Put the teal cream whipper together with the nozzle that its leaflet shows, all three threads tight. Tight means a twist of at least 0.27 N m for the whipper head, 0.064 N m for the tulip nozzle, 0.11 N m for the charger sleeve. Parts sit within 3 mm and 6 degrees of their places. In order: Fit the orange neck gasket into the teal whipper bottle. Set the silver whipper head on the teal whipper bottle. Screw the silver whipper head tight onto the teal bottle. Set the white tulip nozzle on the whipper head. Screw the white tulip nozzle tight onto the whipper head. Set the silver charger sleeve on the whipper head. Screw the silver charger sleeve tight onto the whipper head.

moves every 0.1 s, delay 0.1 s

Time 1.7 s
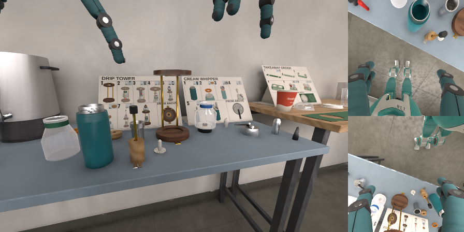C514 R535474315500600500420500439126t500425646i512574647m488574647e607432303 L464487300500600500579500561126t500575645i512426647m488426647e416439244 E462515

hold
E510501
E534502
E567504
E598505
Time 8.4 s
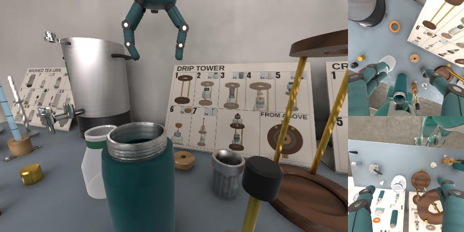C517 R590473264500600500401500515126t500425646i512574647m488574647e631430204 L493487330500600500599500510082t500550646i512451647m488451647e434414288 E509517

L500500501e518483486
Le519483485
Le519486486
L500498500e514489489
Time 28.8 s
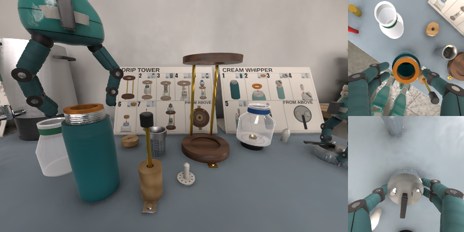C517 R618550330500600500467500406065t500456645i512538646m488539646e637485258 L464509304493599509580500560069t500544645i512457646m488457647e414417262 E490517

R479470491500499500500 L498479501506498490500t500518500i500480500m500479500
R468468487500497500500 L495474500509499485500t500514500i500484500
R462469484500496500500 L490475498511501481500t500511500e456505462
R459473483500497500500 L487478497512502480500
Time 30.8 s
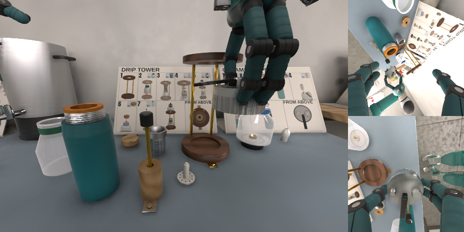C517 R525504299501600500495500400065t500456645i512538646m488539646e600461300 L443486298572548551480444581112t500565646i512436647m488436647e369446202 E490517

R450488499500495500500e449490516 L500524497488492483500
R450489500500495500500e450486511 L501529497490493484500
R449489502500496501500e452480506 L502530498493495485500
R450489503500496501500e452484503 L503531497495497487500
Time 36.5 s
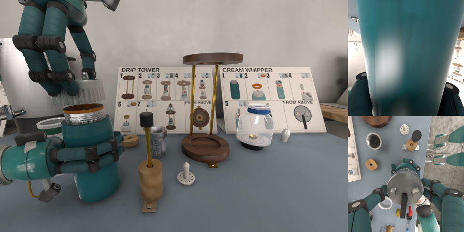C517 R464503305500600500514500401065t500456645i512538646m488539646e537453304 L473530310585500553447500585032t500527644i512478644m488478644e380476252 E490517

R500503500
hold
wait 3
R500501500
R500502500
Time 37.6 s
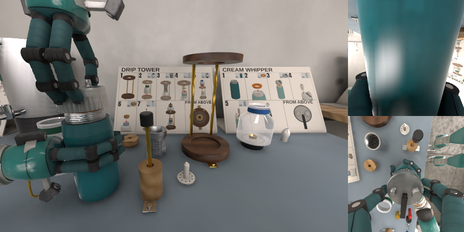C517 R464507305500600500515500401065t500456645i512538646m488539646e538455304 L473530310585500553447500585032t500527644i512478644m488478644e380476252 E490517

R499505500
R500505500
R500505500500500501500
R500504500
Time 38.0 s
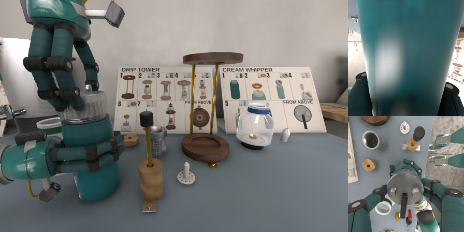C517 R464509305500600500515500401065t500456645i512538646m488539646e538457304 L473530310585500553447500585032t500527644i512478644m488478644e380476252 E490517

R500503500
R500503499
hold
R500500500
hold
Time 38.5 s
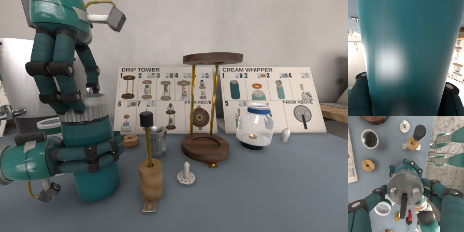C517 R464510305499600500515500401065t500456645i512538646m488539646e539457305 L473530310585500553447500585032t500527644i512478644m488478644e380476252 E490517

hold
hold
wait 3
R499500500500512500500
R499500499500530500500
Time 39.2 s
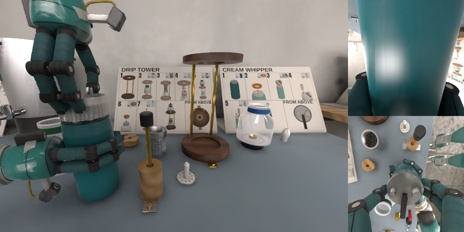C517 R464510305500600500512500401065t500456645i512538646m488539646e538457305 L473530310585500553447500585032t500527644i512478644m488478644e380476252 E490517

R499500499500541500500
R498500499501544500500
R498500499501544500500
R498500500500544500500
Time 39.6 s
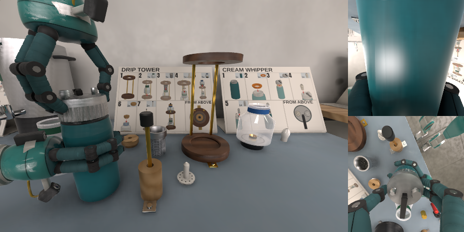C517 R464510305500600500453500412065t500456645i512538646m488539646e538457305 L473530310585500553447500585032t500527644i512478644m488478644e380476252 E490517

R499501500500544500500
R499500500500544501500
R498500500500544501500
R498500500500544500500
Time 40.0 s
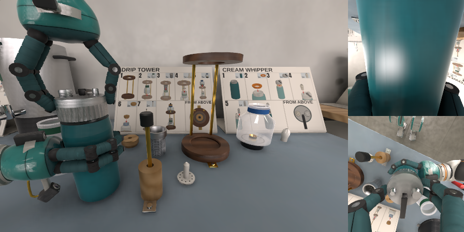C517 R463510305500600500408500460065t500456645i512538646m488538646e538457304 L473530310585500553447500585032t500527644i512478644m488478644e380476252 E490517

R498500501500544500500
R499500501500544500500
R499501501500545500500
R499501501501545501500 Lt500476491i500507499m500509499
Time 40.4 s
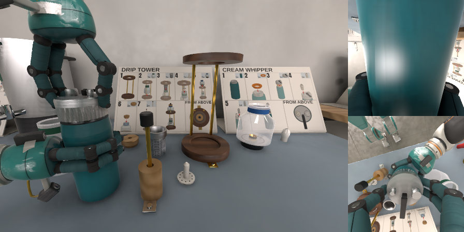C517 R463510306500600500404500527065t500456645i512538646m488538646e537457304 L473530310585500553447500585032t500527644i512478644m488478644e380476252 E490517

R499500501501544501500
R499500501500544500500
R499500501500544500500
R499500501500544501500
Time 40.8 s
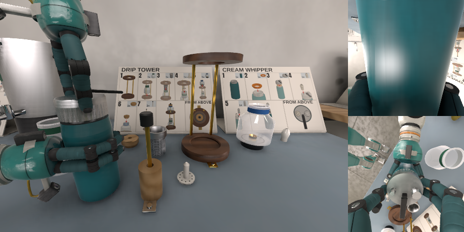C517 R463510306500600500442500581065t500456645i512538646m488538646e537457304 L473530310585500553447500585032t500527644i512478644m488478644e380476252 E490517

R500500501501544501500
R500501501501545500500
R500500501500545500500
R500500501500544501500
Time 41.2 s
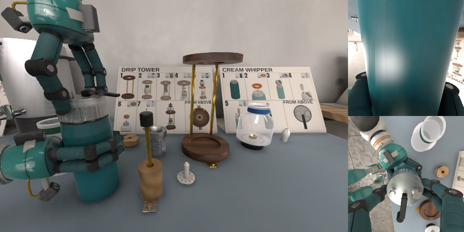C517 R463510306500600500506500600065t500456645i512538646m488538646e537457304 L473530310585500553447500585032t500527644i512478644m488478644e380476252 E490517

R501500501501544501500
R501501501501544500500
R501501501500544500500
R501500501500545501500
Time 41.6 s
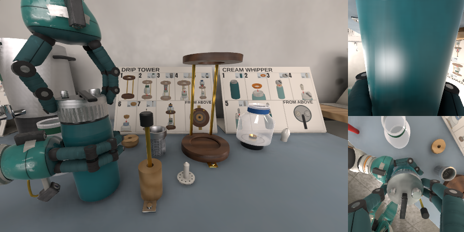C517 R464510306500600500567500575065t500456645i512538646m488538646e538457305 L473530311585500553447500585032t500527644i512478644m488478644e380476252 E490517

R501500501501539501500
R500500501500522500500
R499500501500507500500
hold
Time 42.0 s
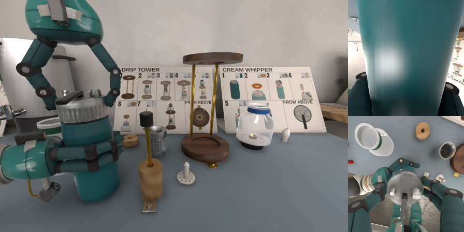C517 R464510306500600500593500538065t500456645i512538646m488538646e538457305 L473530311585500553447500585032t500527644i512478644m488478644e380476252 E490517

hold
Rt500518498i500486498m500485498
Rt500504500i500497500m500496500
Rt500499500i500501500m500501500
R500500501500498500500t500498500i500502500m500502500
R500494501500489500500t500497500i500503500m500503500
R499487501500478500500t500495500i500506500m500506500
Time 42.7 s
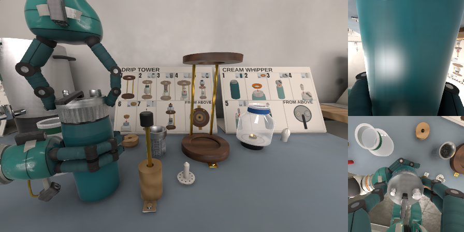C517 R464510306500600500591500541070t500454645i512541647m488542647e538457305 L473530310585500553447500585032t500527644i512478644m488478644e380476252 E490517

R499481500500464500500t500491500i500512500m500512500e498488498
R499480500500452500500t500495500i500510500m500510500e497489498
R499487500500447499500i500506500m500505500e497495498
R498496499500444499500e497501499
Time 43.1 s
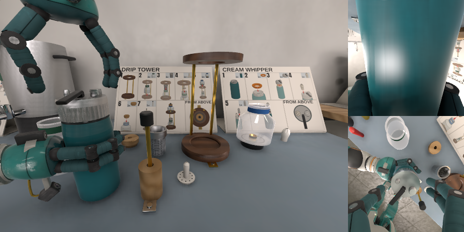C517 R463502307500600500552500585088t500447645i512551647m488552647e537453304 L473530310585500553447500585032t500527644i512478644m488478644e380476253 E490517

R499500499500443500500e498502500
R499501499499443500500
R499500499500444500500
R499501499500444499500 Li500506500
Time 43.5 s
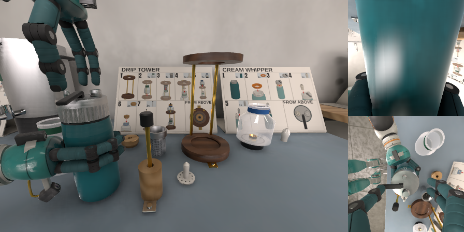C517 R463502306500600500469500595088t500447645i512552647m488552647e536454304 L473530310585500553447500585032t500527644i512478644m488478644e380476252 E490517

R500500499500443499500e499501500
R500500499499443499500
R501500498499443499500
R501500498500443500500e501500500
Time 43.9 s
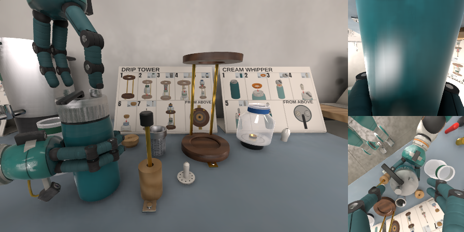C517 R463502306500600500407500538088t500447645i512552647m488552647e536455304 L473530310585500553447500585033t500527644i512476645m488478644e380476252 E490517

R501500499500443500500
R501500499500444500500
R501501499499444499500
R501500500499443499500
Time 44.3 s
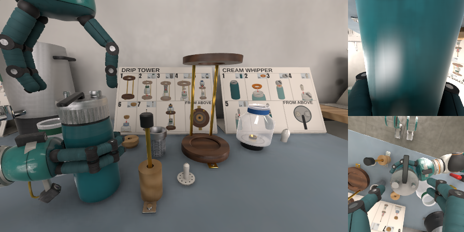C517 R463502305500600500411500454088t500447645i512552647m488552647e536457304 L473530310585500553447500585033t500527644i512476645m488478644e380476252 E490517

R501500500500443500500e501500501
R502500500500443500500
R502500501500443499500
R501500501500443499500e501500500
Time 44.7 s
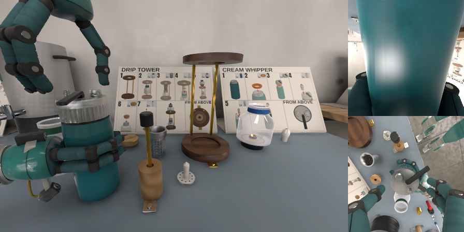C517 R464502305500600500478500402088t500447645i512552647m488552647e537458304 L473530310585500553447500585033t500527644i512476645m488478644e380476252 E490517

R501500501500444500500e503490500
R501500501500444500500
R500500501500443499500e501498500
R500502502499445499500
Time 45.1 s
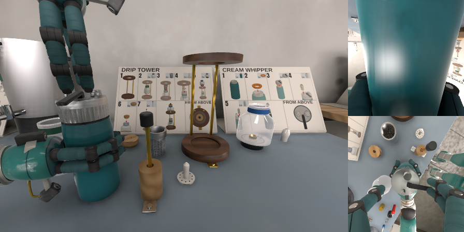C517 R464502305500600500560501420088t500447645i512552647m488552647e538456304 L473530311585500553447500585033t500527644i512476645m488478644e380476252 E490517

R500509502499454500500 Lt500476491i500508499m500509499
R500518501500465500500e502509501
R500519501500477500500
R500515500500487500500
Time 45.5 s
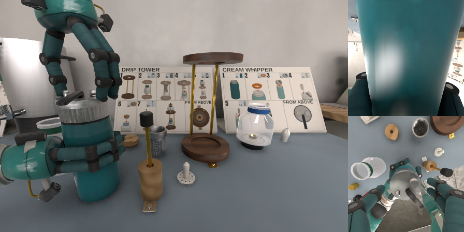C517 R464507306500600500596500471088t500447645i512552647m488552647e538459305 L473530310585500553447500585033t500527644i512477645m488477645e380476252 E490517

R500510500500494500500
hold
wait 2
Rt500512500i500492500m500492500
R500500500500501500500t500515500i500489500m500488500
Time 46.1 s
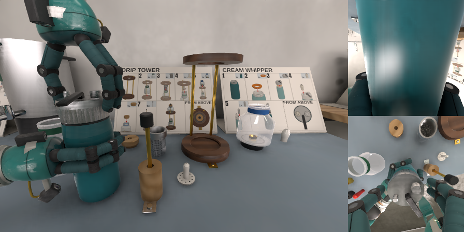C517 R464511306500600500598500479088t500447645i512552647m488552647e538461305 L473530310585500553447500585033t500527644i512477645m488477645e380476252 E490517

R500500500500502500500i500489500m500488500
Rt500494500i500495500m500494500
R500500500500501500500t500501500m500497500
R500500500500505500500t500513499i500492499m500491499
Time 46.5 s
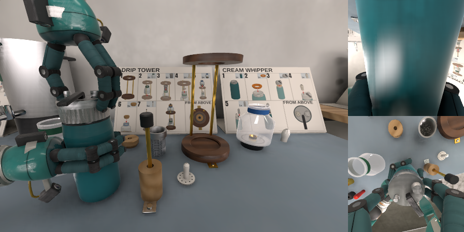C517 R464511306500600500597500478070t500455646i512542647m488543647e538461305 L473530310585500553447500585033t500527644i512477645m488477645e380476252 E490517

R500500499500525500500t500524497i500484498m500483498
R500500499500546500500i500484498m500483498
R500500498501555500500t500527494i500478496m500477496
R500500498501557500500m500477496e500497500
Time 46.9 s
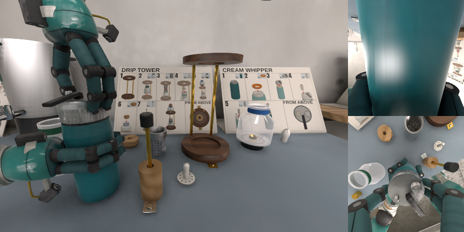C517 R464511306500600500583500444066t500457646i512540647m488541647e538461305 L473530310585500553447500585033t500527644i512477645m488477645e380476252 E490517

R499500498500557501500m500477496
R499500498500557501500
R498500498500558501500e499497499
R498500498500557500500
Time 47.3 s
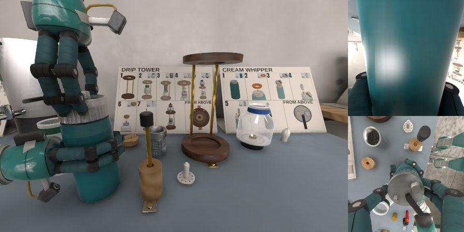C517 R464511305500600500510501401066t500457646i512539646m488540647e538461305 L473530310585500553447500585033t500527644i512477645m488477645e380476252 E490517

R498500499500557500500
R498501499500557501500
R497500500500557501500e499498500
R497500500500557501500
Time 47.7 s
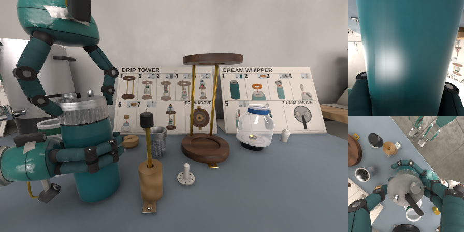C517 R464511305500600500430500428066t500457646i512539646m488540647e537460304 L473530310585499553447500585033t500527644i512477645m488477645e380476252 E490517

R498500501501557501500
R498500501501557501500
R498500501500557501500e499496499
R498500502500558501500
